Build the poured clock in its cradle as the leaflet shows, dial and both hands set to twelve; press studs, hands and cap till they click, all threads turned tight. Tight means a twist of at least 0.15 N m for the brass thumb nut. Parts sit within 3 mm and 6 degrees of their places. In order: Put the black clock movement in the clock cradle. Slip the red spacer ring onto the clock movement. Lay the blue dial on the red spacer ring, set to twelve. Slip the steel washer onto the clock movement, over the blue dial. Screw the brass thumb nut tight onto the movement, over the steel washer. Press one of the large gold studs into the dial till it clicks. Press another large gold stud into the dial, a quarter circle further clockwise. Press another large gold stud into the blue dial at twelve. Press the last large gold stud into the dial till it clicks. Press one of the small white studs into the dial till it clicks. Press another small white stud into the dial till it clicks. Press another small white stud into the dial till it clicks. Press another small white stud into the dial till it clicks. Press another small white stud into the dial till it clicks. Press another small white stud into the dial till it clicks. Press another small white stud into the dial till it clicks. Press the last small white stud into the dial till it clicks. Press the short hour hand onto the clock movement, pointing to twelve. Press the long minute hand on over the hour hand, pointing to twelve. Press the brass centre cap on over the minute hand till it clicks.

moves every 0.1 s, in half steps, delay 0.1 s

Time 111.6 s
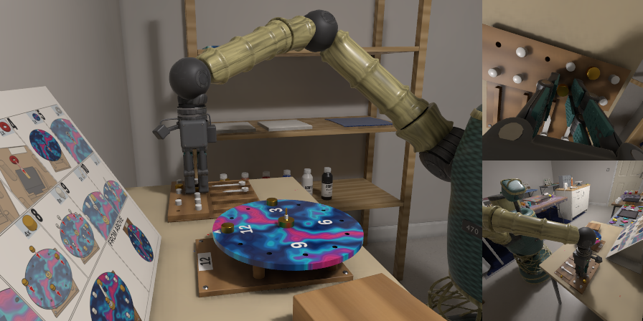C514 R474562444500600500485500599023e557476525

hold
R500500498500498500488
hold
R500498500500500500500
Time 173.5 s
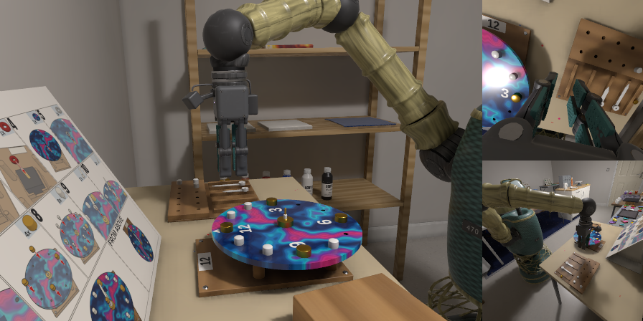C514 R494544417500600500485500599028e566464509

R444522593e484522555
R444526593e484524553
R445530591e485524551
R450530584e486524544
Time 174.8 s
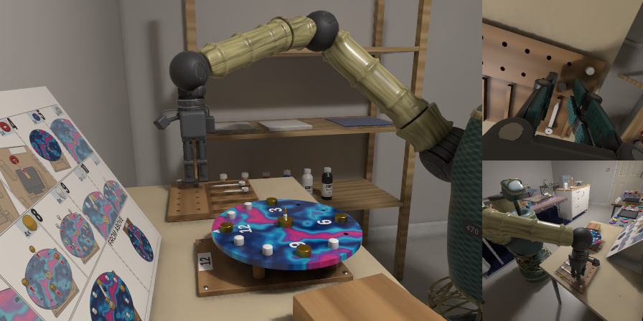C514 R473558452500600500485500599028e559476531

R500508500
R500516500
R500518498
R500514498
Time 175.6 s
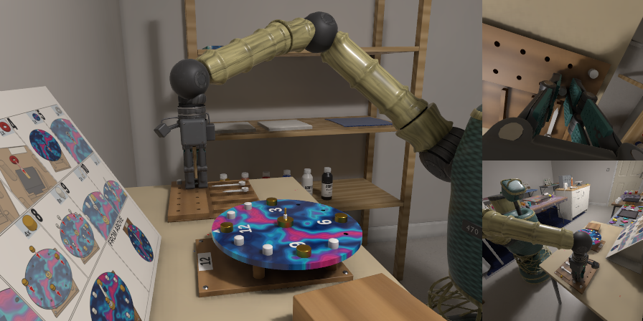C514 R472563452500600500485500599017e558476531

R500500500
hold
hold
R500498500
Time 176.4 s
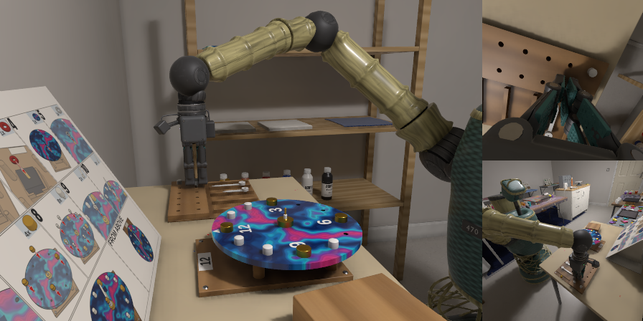C514 R473560452500600500485500599007e559476531

R551448445e524470480
R562458430e524468470
R565468427e525468465
R567472427e524470463
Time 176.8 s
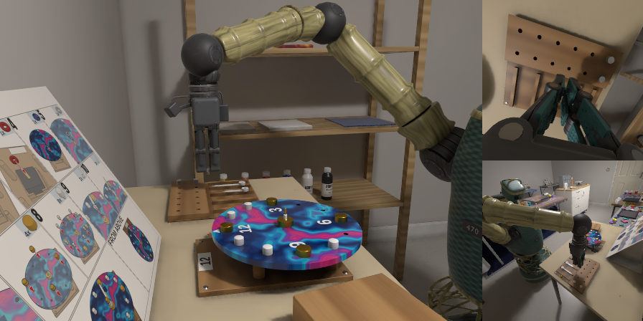C514 R483550441500600500485500599007e563470527

R569478424e522472464
R569482424e520474462
R569486424e520476461
R569490424e521478456
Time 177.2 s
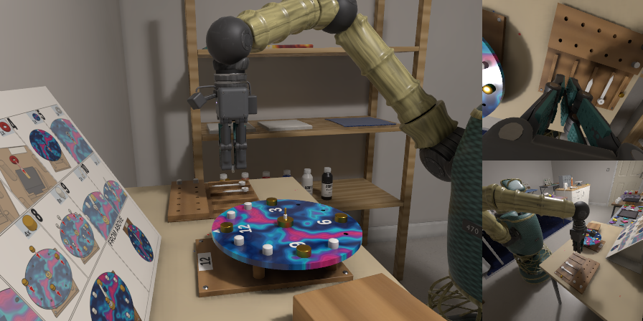C514 R497545425500600500485500599007e569463518

R568492422e520480454
R569498424e518482455
R567504427e516486455
R560510433e514488456
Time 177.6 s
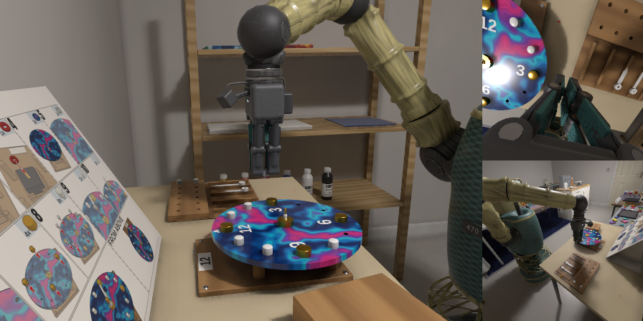C514 R512543408500600501485499599007e573459508

R551516445e510492463
R537522458e504496472
R521522477
R508518490
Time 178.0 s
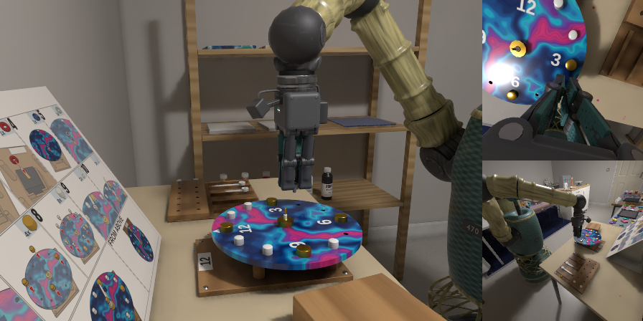C514 R523547396500600501485499599007e575457499

hold
R500502500
hold
hold
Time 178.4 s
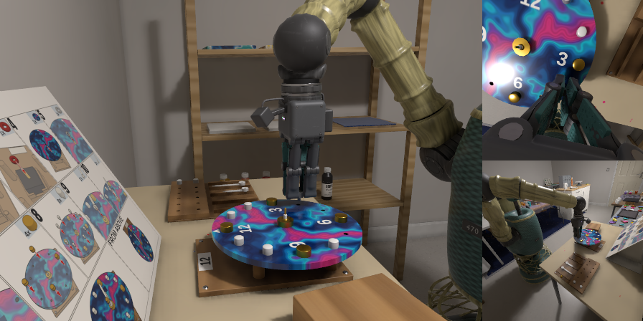C514 R524549395500600500485500599007e575457498

R500504502
R499506502
R498508500
R498510500
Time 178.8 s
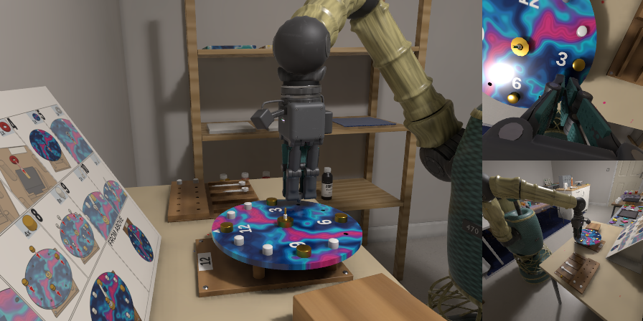C514 R524550395500600500485500599007e575457498

R500508500
R500506500
hold
hold
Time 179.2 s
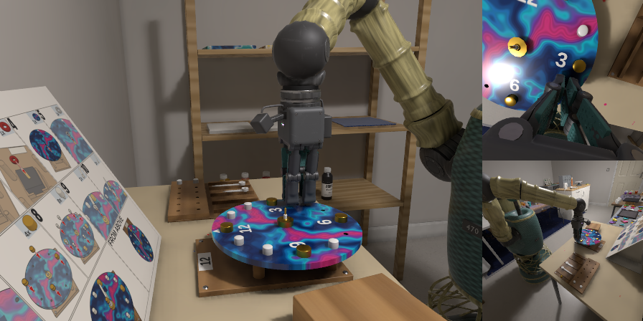C514 R524552395500600500485500599007e574457497

hold
R499502496
R499506494
R499510496
R500510498
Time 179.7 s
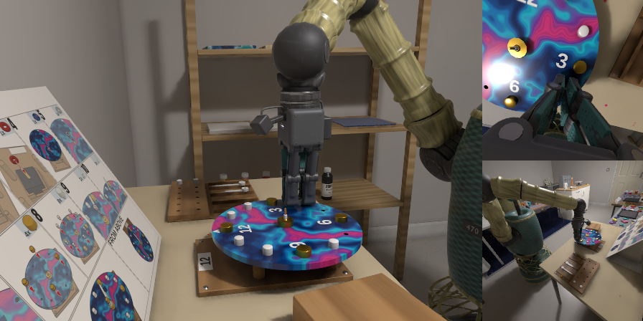C514 R524552395500600500485500599007e574458497

R500516498
R500520498
R500522498
R500518498
R500510498
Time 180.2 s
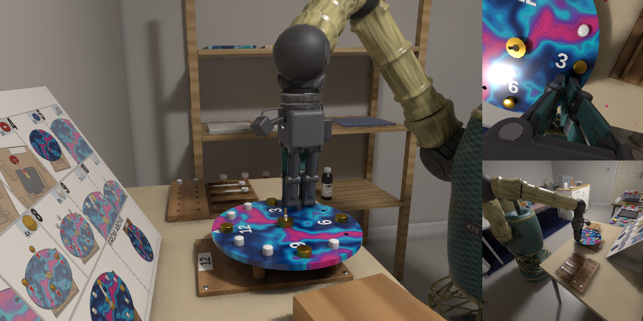C514 R524553395500600500485500599007e574458497

R500502500
R500496502
R500492502e498502509
hold
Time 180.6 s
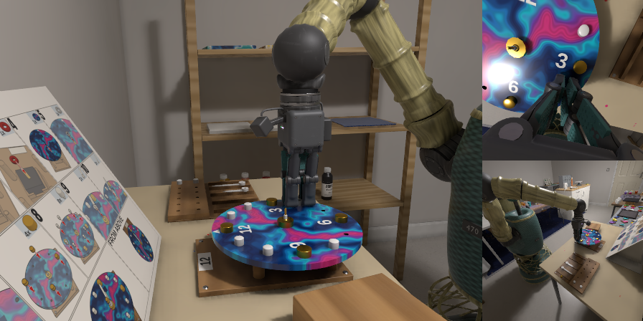C514 R524553395500600500485500599007e574458497

R500496500
hold
hold
hold
R500504500
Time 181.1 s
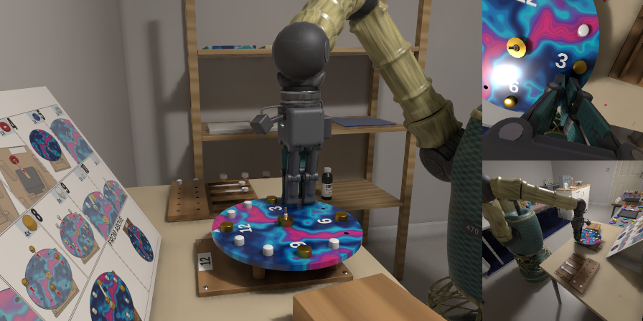C514 R524552395500600500485500599007e574458497

R500508500498500500510
R500506500
hold
hold
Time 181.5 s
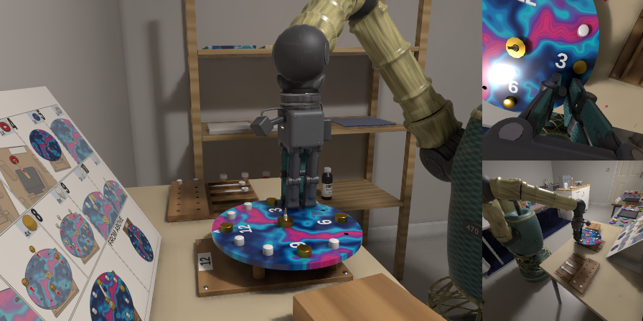C514 R524553395500600499485501599017e574458498

R502498500
R500488500
R497474505
R479466525
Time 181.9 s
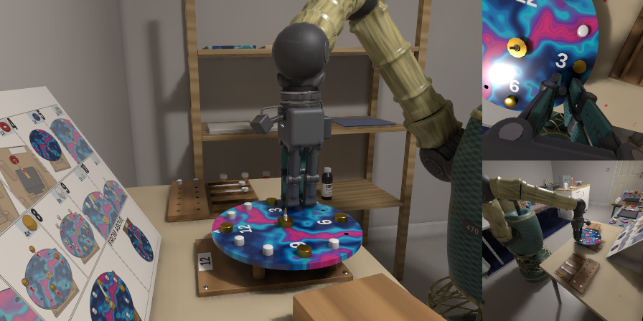C514 R524551395500600500485500599017e574458498

R460468550500500500511
R443478571e488510554
R436486579e483516559
R433494583e483518557
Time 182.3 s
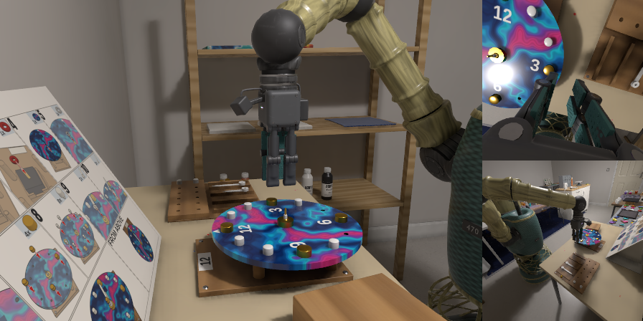C514 R514545407500600499485501599028e574458506

R434500585e484518553
R434504585e483520551
R432508586e483522549
R431510584e482524547
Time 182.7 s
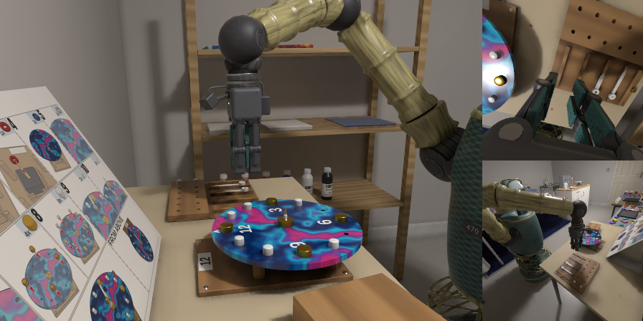C514 R500545425500600499485501599028e570462518

R433512583e483526543
R435516583e483526541
R435520583e480528539
R436524579e480528536
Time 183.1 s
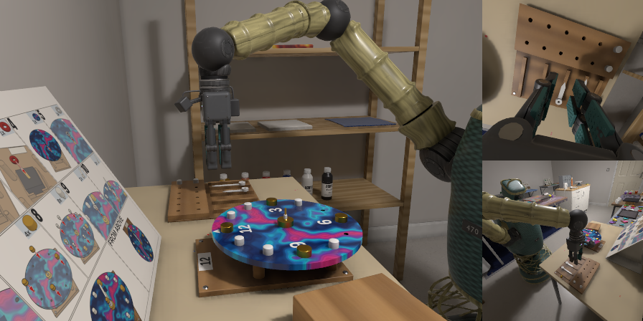C514 R485548444501600499485501599028e566468529

R439528574e481530531
R453530560e483526524
R465532543e486522518
R479528525e490514509
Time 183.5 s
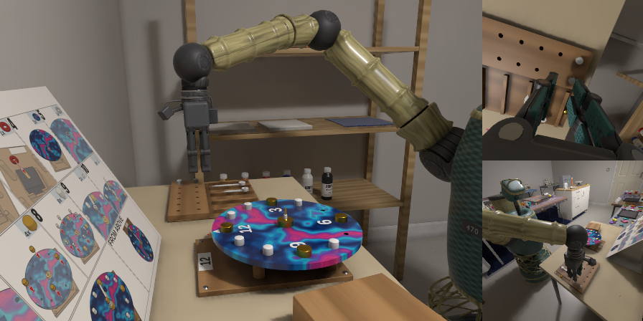C514 R473555459501600499485501599028e562474536

R492520510e493508504
R499510502
hold
hold
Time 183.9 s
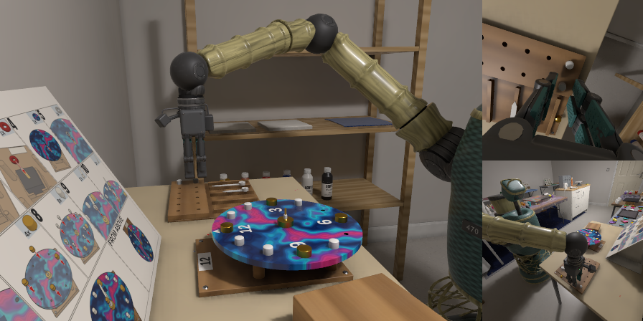C514 R471559461500600499485501599028e560477538

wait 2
R501506498502500500489
R501514498
R501518498
R500514500
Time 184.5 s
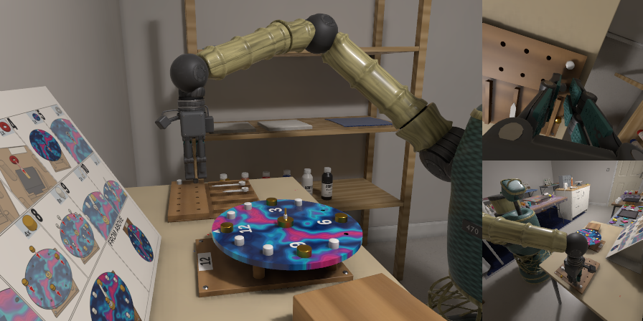C514 R471560461500600500485500599017e560477537

R500508500
R500504500
R502502500
R500502500500500500490
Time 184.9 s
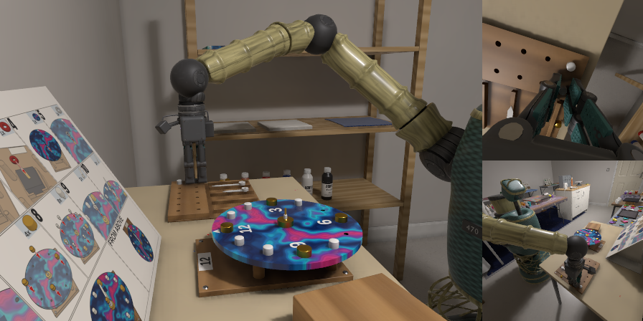C514 R471562461500600500485500599017e559477537

R500500500
hold
hold
R502496500
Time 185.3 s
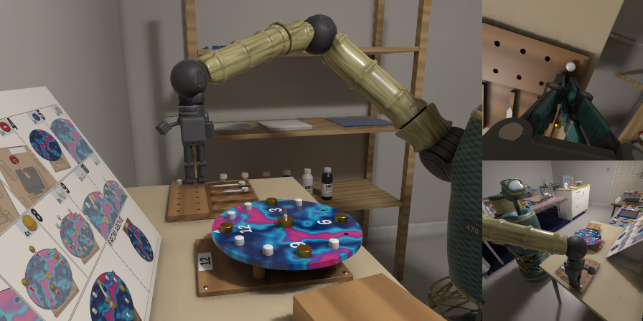C514 R471563461500600500485500599007e559477537

R501486498500500500497
R503472495
R515454478
R529444456e517478484
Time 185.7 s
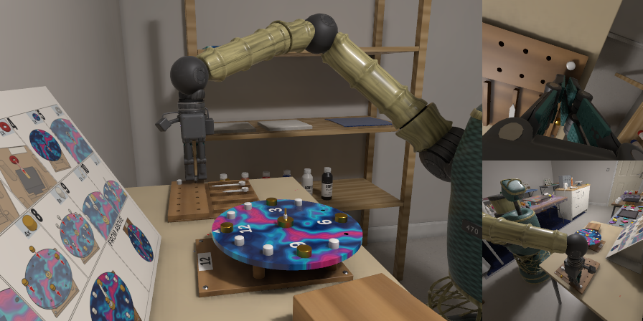C514 R471560461500600500485500599007e560476537

R543446437e516474474
R552458424e518470465
R559468416e517470457
R558474415e516472455
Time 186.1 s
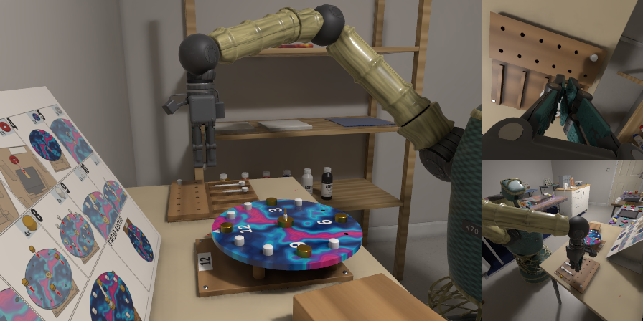C514 R480549448500600500485500599006e564470531

R558478415e516474453
R560482412e515476451
R560486414e513480452
R560488412e513480450
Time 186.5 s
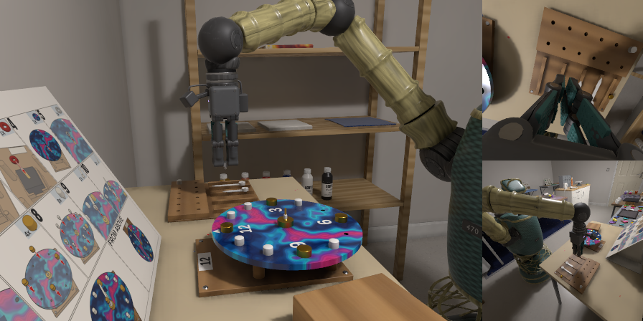C514 R493544430500600501485499599006e568465520

R560490412e514482445
R560492412e516484445
R560496414e515486443
R562496414e513486443
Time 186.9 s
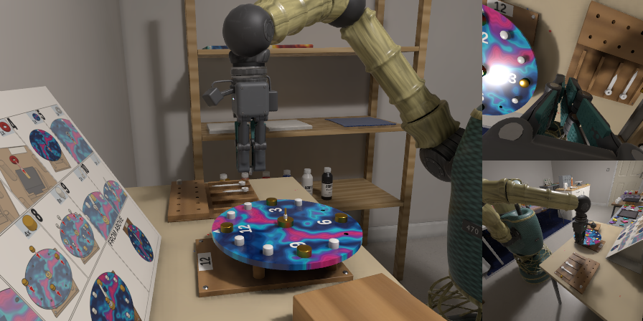C514 R506542411500600501485499599006e571461508

R561498412e513488440
R560502412e514490437
R558506413e516494437
R560506414e516496437
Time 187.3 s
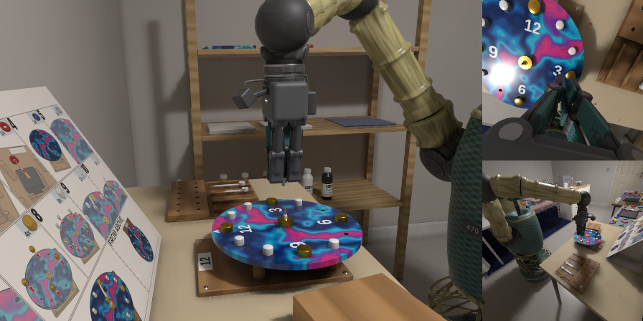C514 R519542392500600501485499599006e574458494

R559510416e514498437
R554514422e513500440
R543520437e509504449
R534522451498500500500e505506462
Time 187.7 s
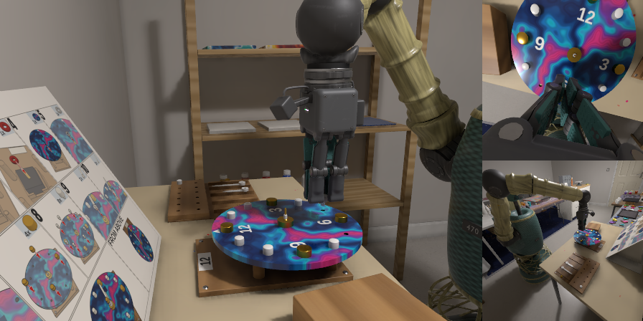C514 R531544374500600501485499599006e577457480

R522520470e501504477
R509518488
hold
R500504500
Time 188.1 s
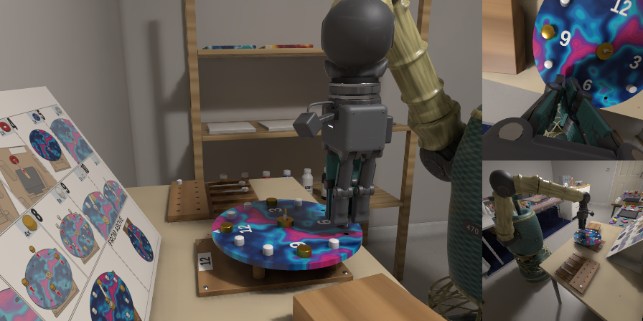C514 R536548366500600500485500599006e578458474

hold
hold
R500504500
R500508502
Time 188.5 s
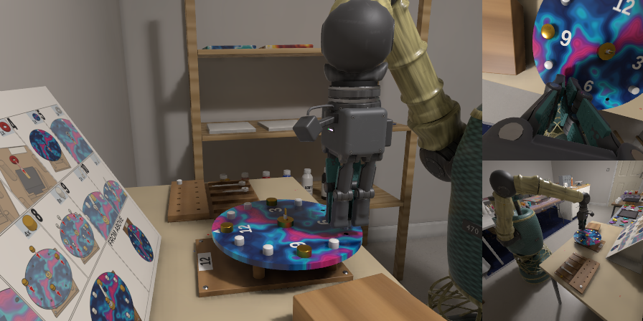C514 R536549366500600500485500599006e578458474

R500510502
R500510500
R500508500
R500508500
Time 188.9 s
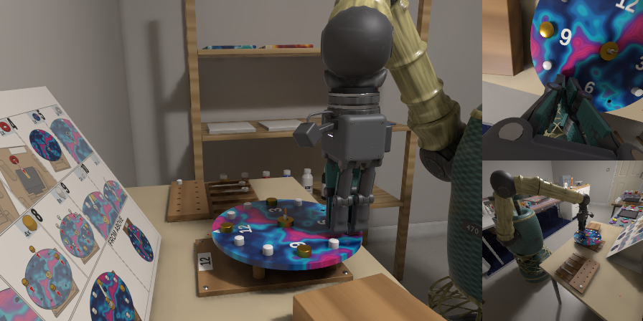C514 R536551367500600500485500599006e578458474

hold
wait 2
R496502501
R494506501
R494508501
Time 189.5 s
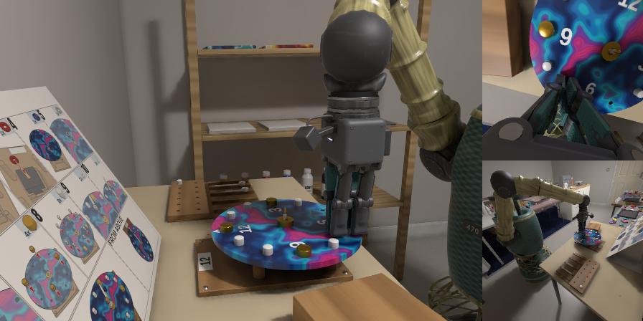C514 R536552367500600500485500599006e577459473

R494514501
R494520501
R494524501
R494524501
hold
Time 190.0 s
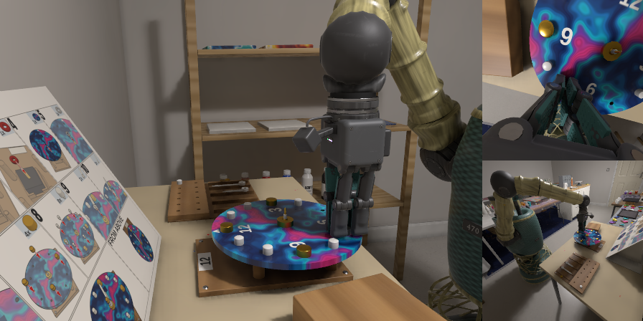C514 R536552367500600499485501599006e577459473

R496516501
R496506501
R498500500
R498496500
hold
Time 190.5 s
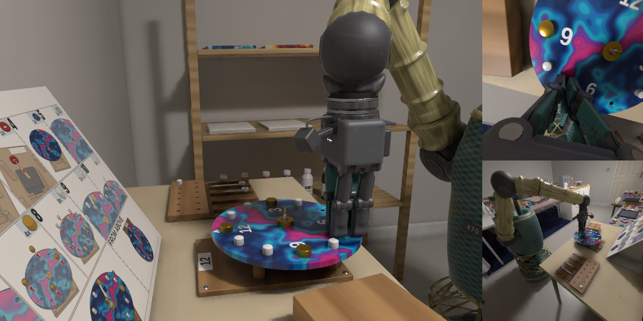C514 R536552367501600500485500599006e577459473

hold
hold
R498504500e496502501
R498508500500500502511e494504501
Re496502501
